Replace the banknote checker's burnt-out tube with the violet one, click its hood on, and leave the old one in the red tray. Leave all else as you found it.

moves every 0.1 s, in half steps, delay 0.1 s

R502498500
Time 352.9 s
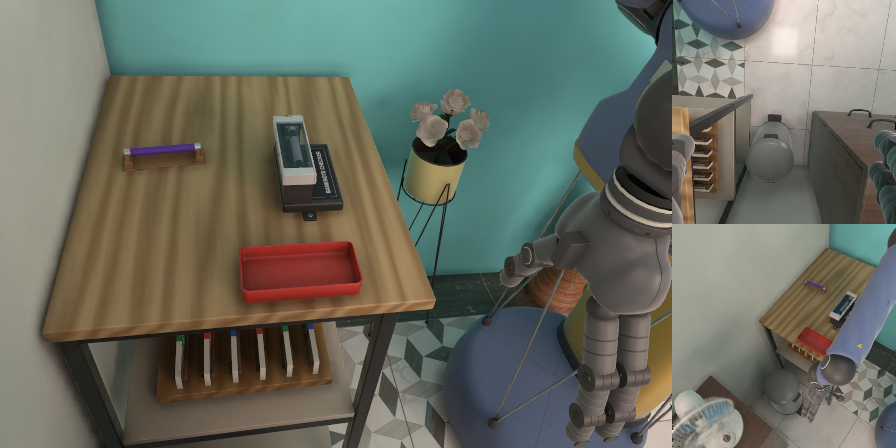C543 R566606325500600500518500402152t500408677i515590678m485590678e551499432

B500503497
B502509491
B503518482
B505527473
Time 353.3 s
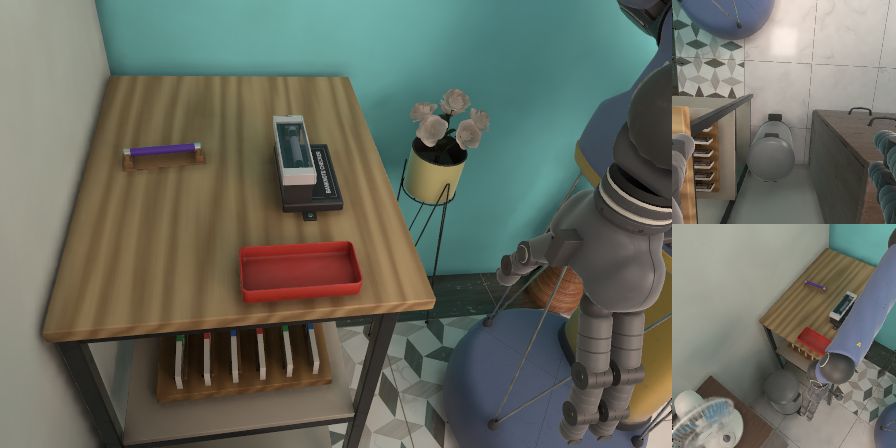C543 R564606325500600500516500401152t500408677i515590678m485590678e551499432

B507536464
B509543456
B510550449
B512556443
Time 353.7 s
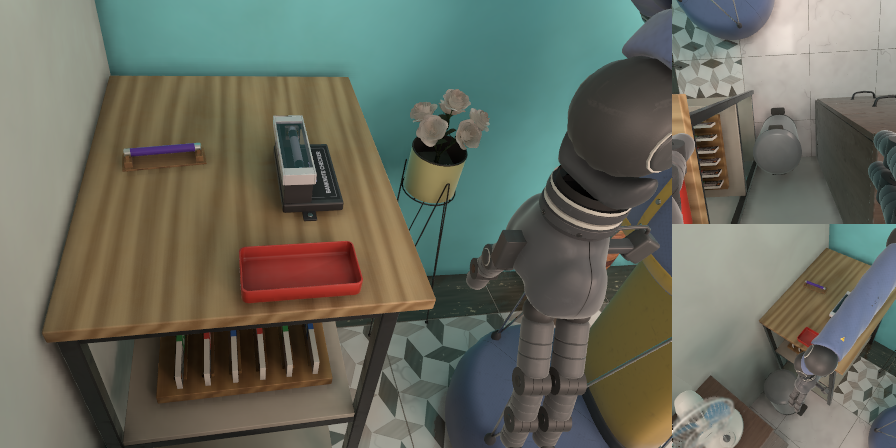C543 R551606323500600500505500400152t500408677i515590678m485590678e551499430

B514560438
B514564435
B515567433
B515568431
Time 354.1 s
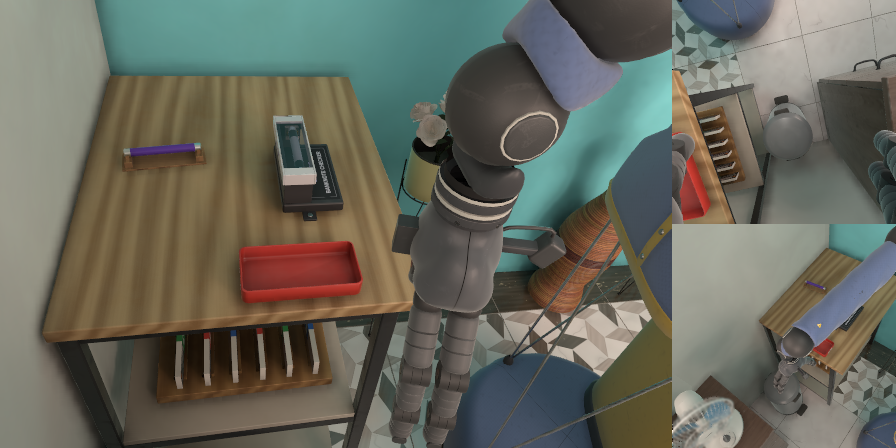C543 R529606323500600500485500401152t500408677i515590678m485590678e550499429

B515567431
B515565433
B514563436
B513560440
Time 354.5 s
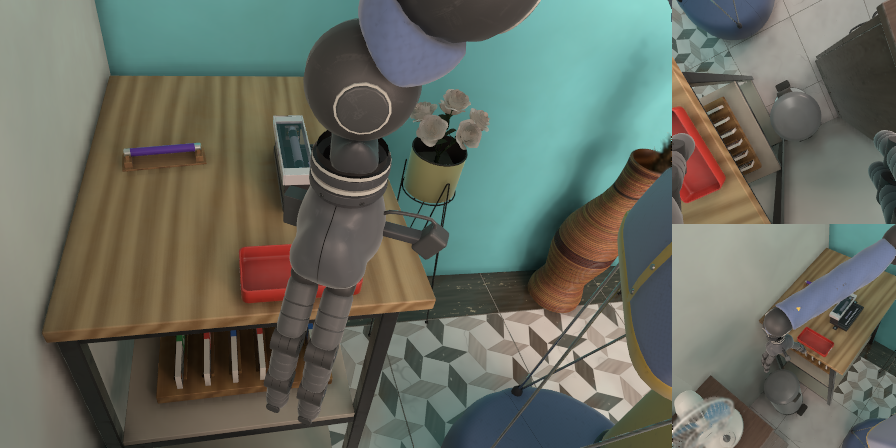C543 R506606328500600500465500406152t500408677i515590678m485590678e548499428

B512554445
B510548451
B508541458
B507534466
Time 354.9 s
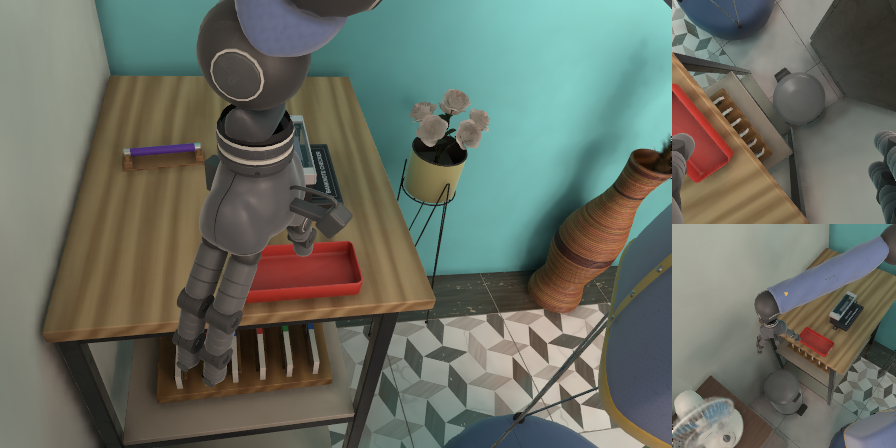C543 R489607335500600500451500413152t500408677i515590678m485590678e547499426

B505525475
B503516484
hold
hold
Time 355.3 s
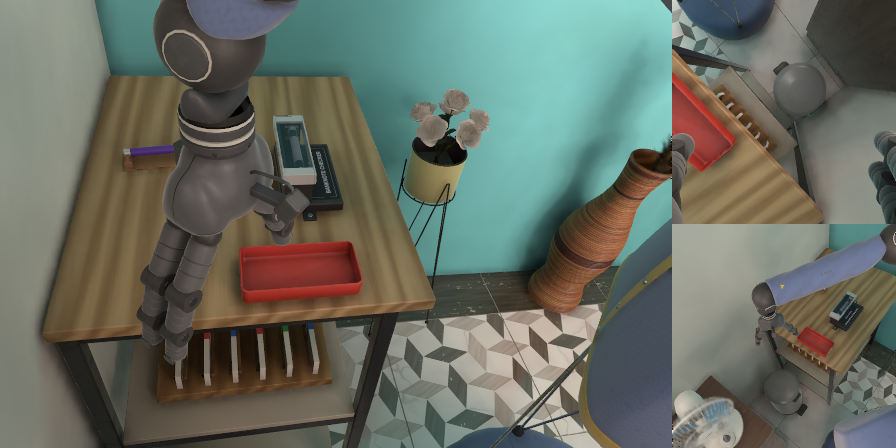C543 R482607338500600500445500416152t500408677i515590678m485590678e546499426

hold
hold
hold
hold
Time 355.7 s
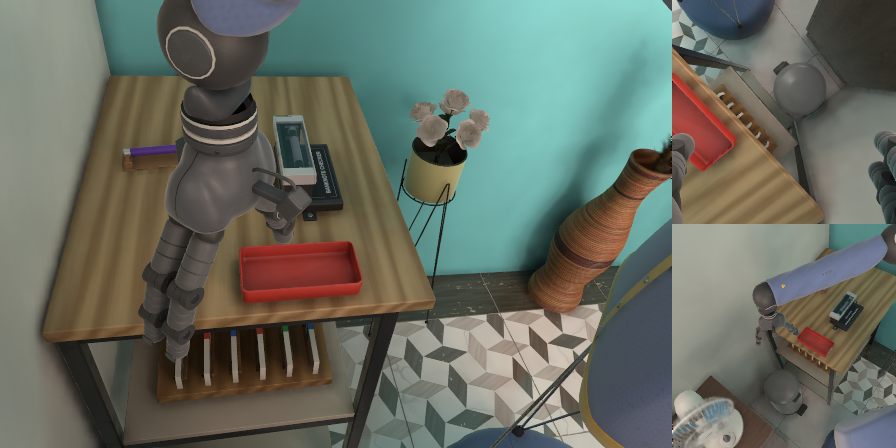C543 R482606339500600500445500416152t500408677i515590678m485590678e546499426

hold
hold
R504498507500492500500t500507500i500493500m500493500e510484499
R504500520500482500500t500512500i500488500m500488500e523466502
R507502542500466500500t500511500i500489500m500489500e525466520
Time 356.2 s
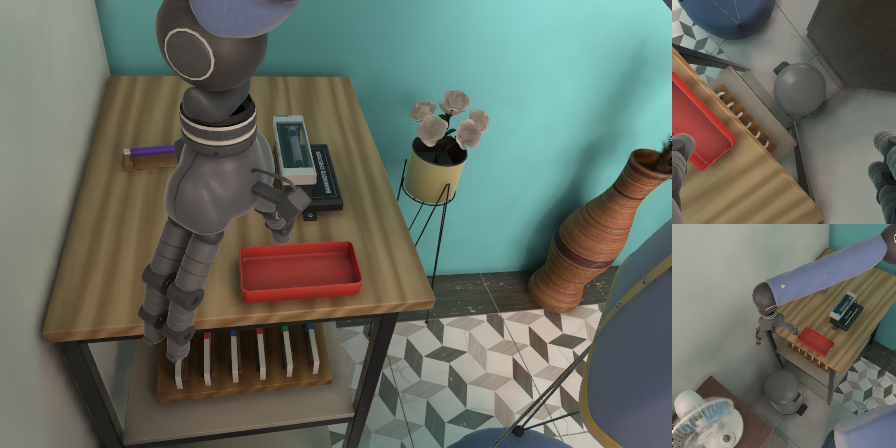C543 R482607339500600500447500415152t500410677i515588678m485588678e547498426

R509504563500452500500t500509499i500490499m500490499e525476542
R508506583500444500500t500507499i500489499m500489499e530482556
R510508592500442500500t500506500i500489500m500489500e531488563
R511508593500442500500t500506500i500488500m500488500e529496570
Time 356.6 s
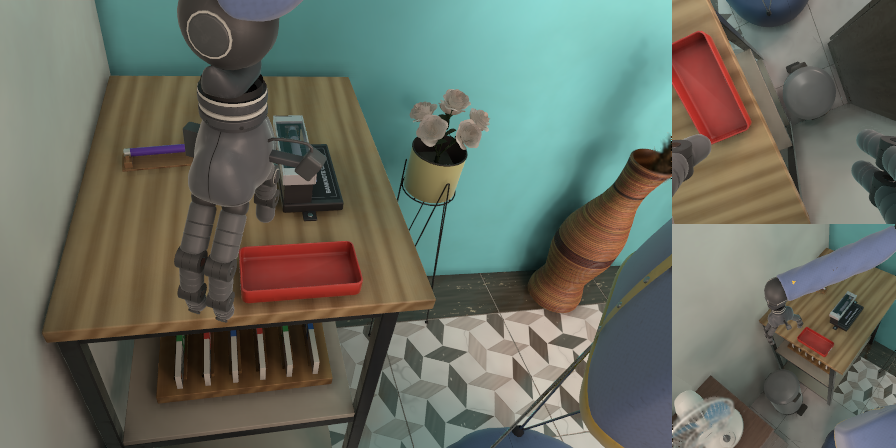C543 R484608352500600500478500402125t500424677i515572678m485572678e553491433

R511510593500442500500t500507500i500488500m500488500
R511510593500442500500t500508500i500495500m500495500
R511510596500444500500t500508500i500495500m500495500
R511510596503444500500t500509500e539484548
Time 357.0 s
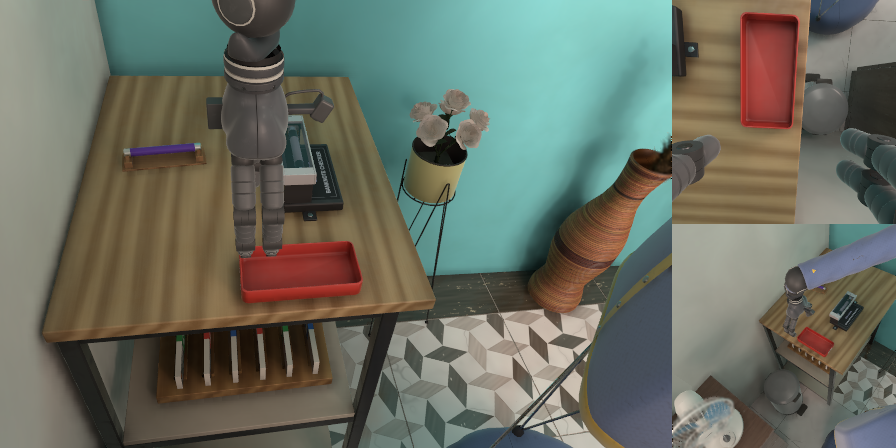C543 R486610373500600500522500403104t500433677i515559678m485559678e561489448

R511510596503442500500t500500501e540480540
R510510594500442500500t500512500i500487499m500487499e540484540
R510510594500444500500t500503500i500499500m500499500
R508512596503444500500t500503499
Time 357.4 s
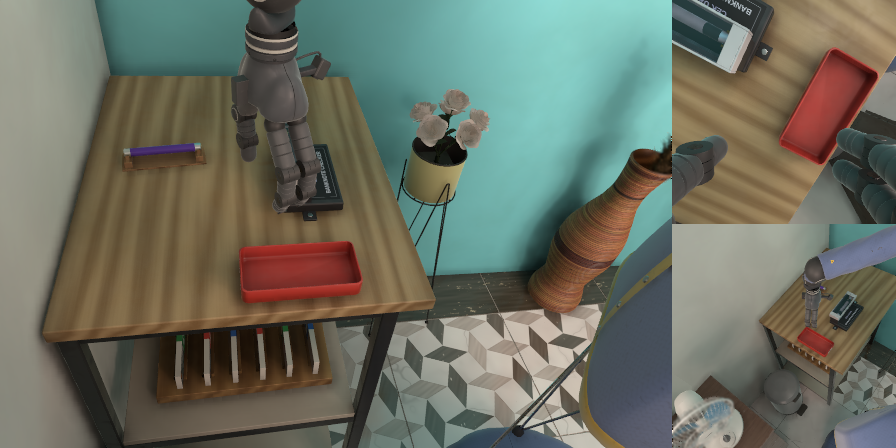C543 R488613395500600500561500421092t500440677i515554678m485554678e570485458

R510510594503442500500
R510512592500442500500e532490531
R510512592500442500500e532490528
R510514589501442502500e528492523
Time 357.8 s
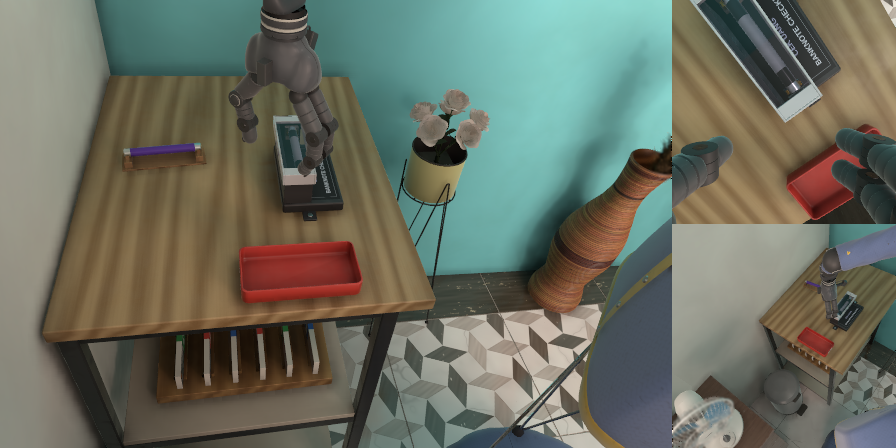C543 R490616416500600500589500455090t500443676i515555678m485555678e578482466

R511514586501442502500e524510537
R508514577502442499500e517534557
R506518569502446499500e511544559
R504514544501460502500e505536543
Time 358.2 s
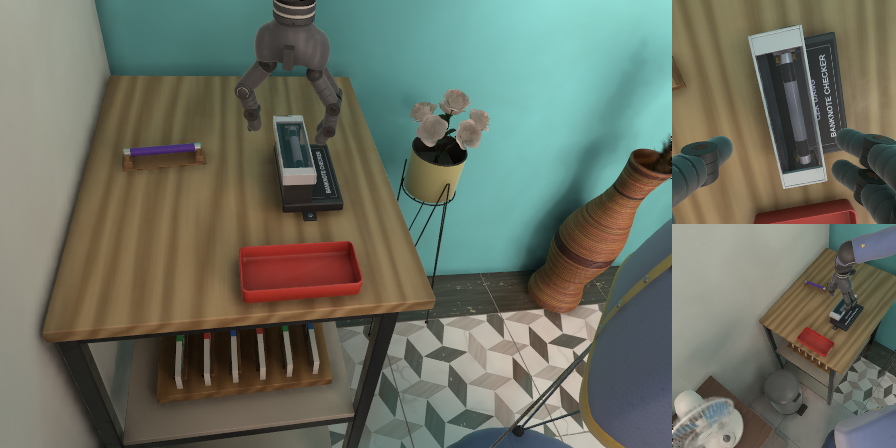C543 R492620435500600499600500497090t500443676i515555678m485555678e584484475

R503510521501476502500e499526527
R502502506503490500500e496516511
hold
hold
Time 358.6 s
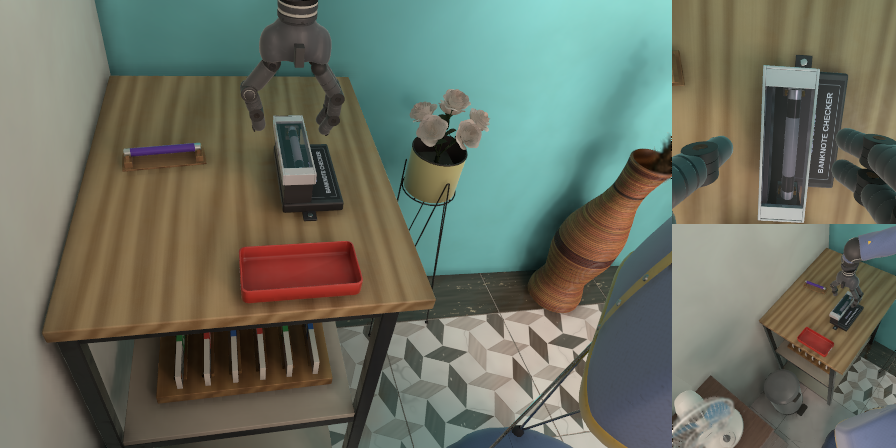C543 R493623443500600500598500518090t500443676i515555678m485555678e586489482

R500498497500500500500
Rt500504500i500496500m500496500
R502506493t500512500i500488500m500488500
R505516488t500512500i500488500m500488500
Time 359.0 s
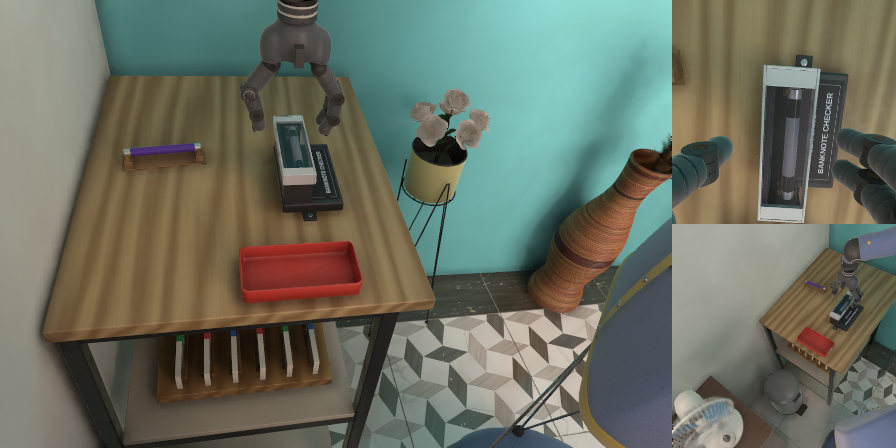C543 R493623442500600500598500518089t500444676i515555678m485555678e586490482

R505528488t500512500i500488500m500488500
R505534490t500512500i500488500m500488500
R503532495t500511500i500488500m500488500
R502524496t500507499i500494499m500494499
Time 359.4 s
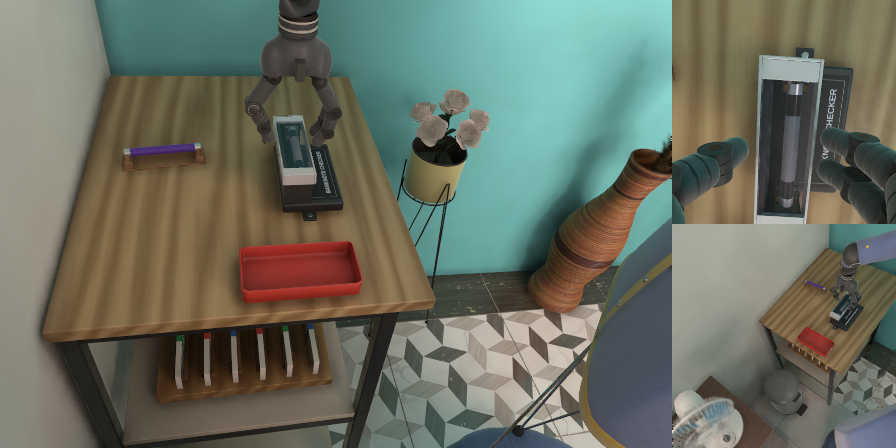C543 R493629441500600500598500518058t500459677i515540678m485540678e584493483

R502512496t500515496i500488497m500488497
Rt500525492i500480495m500480495
Rt500528491i500479495m500479495
Rt500529490i500477494m500477494
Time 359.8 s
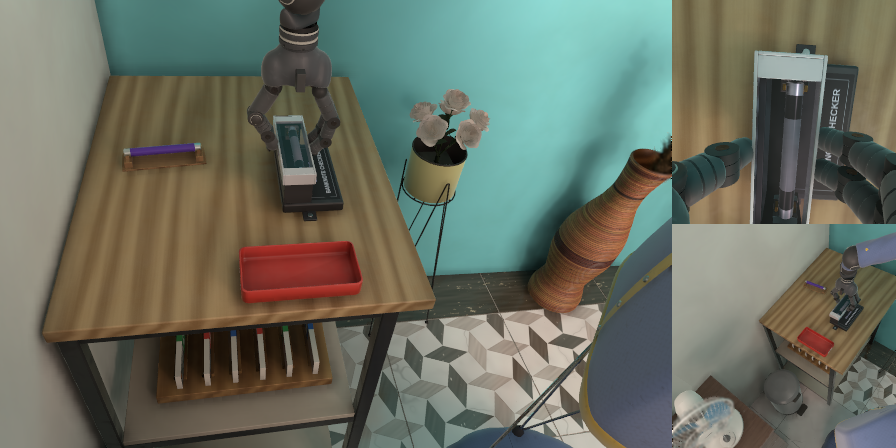C543 R494632441500600500598500518049t500464676i515536677m485536677e583495483

hold
R500496497
R500488497
R502468496
R496446493e511472488
R475450477e488478471
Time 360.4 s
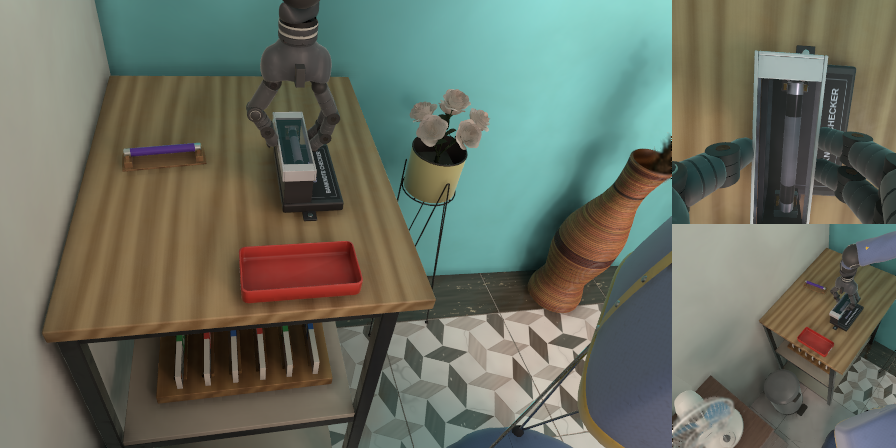C543 R493628441500600500598500518049t500464676i515536678m485536678e583494483

R446472459e457498456
R419498446e429520442
R407518438e416534435
R410544435e411550437
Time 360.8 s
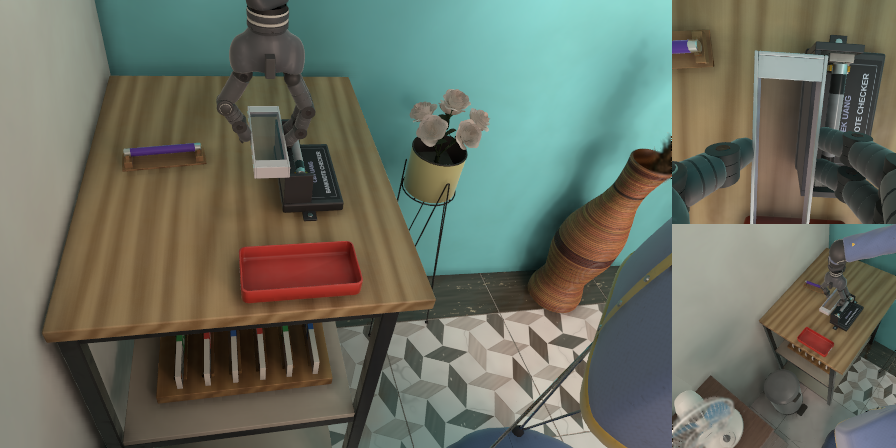C543 R480624431500600500598500519049t500464676i515536678m485536678e576491474

R421560442
R442578455
R461586470
R480572483
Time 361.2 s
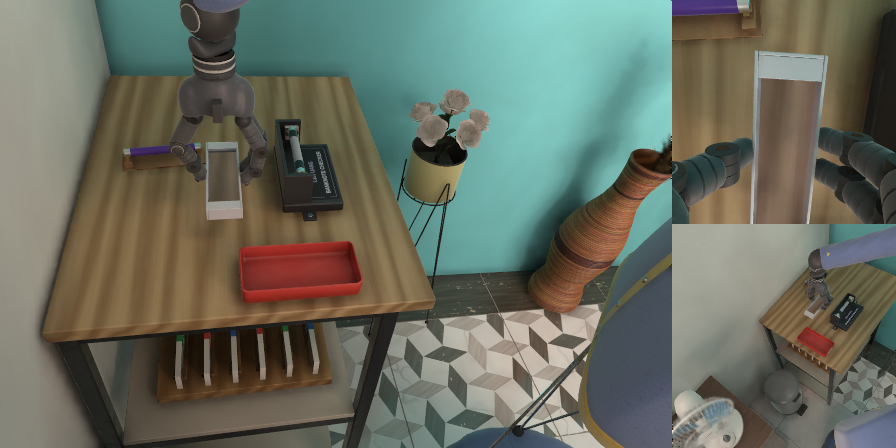C543 R465639421501600500598499518049t500464676i515536678m485536678e559503461

R495546494
R502520499
hold
hold
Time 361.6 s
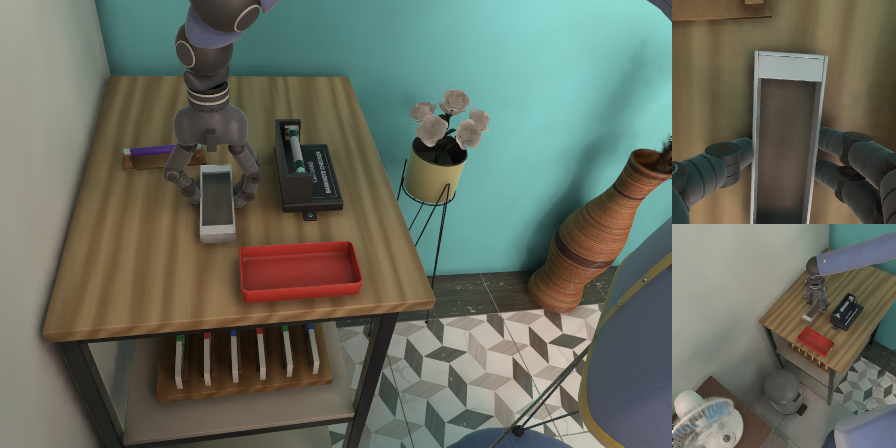C543 R463648419500600500598500518049t500464676i515536678m485536678e553511460

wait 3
R500498497
hold
hold
Rt500515497i500488498m500488498
R500500497t500501500i500499500m500499500
Rt500499500i500501500m500501500
R500502497t500498500i500503500m500503500
Rt500497500i500503500m500503500
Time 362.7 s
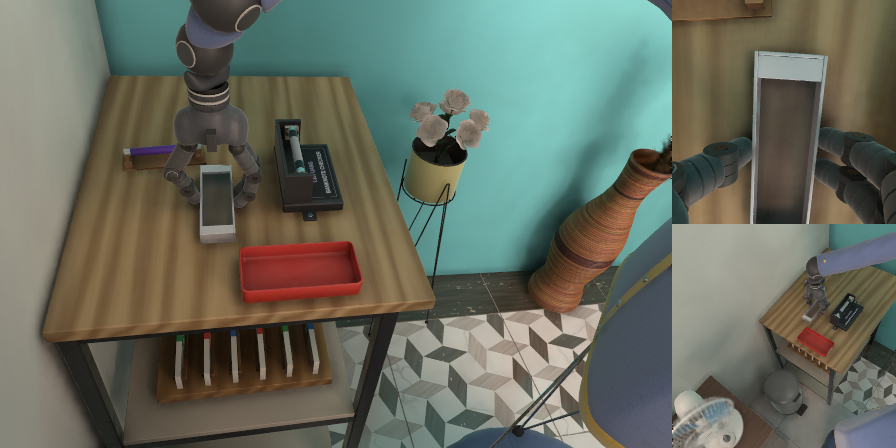C543 R463648419500600500598500518053t500462676i515538678m485538678e553511461

R500496497t500494500i500506500m500506500
R502486499t500494500
R502476499
R504458499
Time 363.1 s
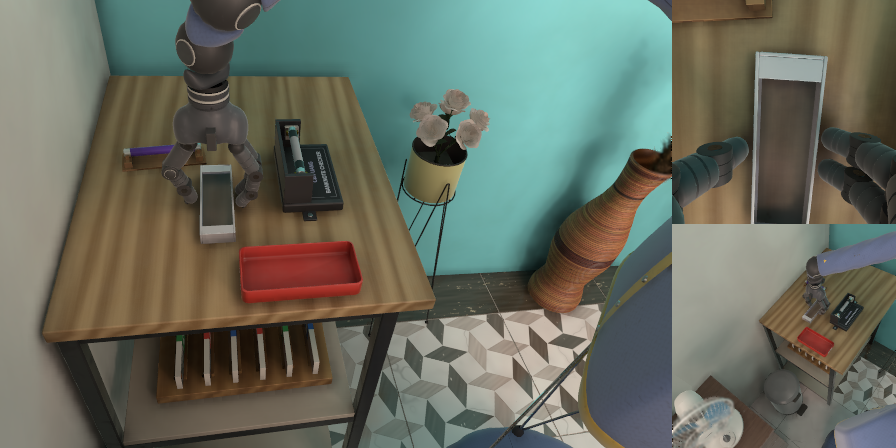C543 R463646419500600500598500518064t500456676i515543678m485543678e554510461

R508436501e520462496
R526412509500500506500e548442519
R547400518498500513500e578436554
R558420524495500522500e593452584
